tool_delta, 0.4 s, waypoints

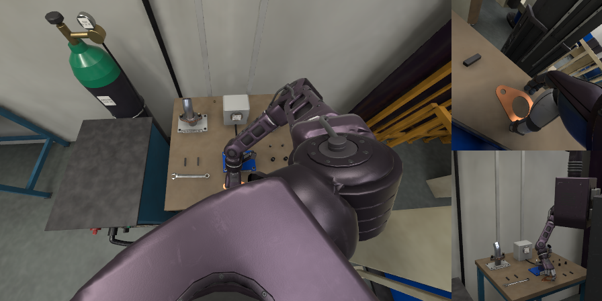R 43 723 153, 0 100 0, 1 0 -100, 61, tips 12 2 104, 20 76 105, 5 76 105, -9 33 55, -18 33 51. Base. Head -32 66. Camera 735, 0 91 41, 100 0 0

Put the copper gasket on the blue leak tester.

R501500503501501500493t500506500i500494500m500495500r500500500l500500500 B500500500 E501500
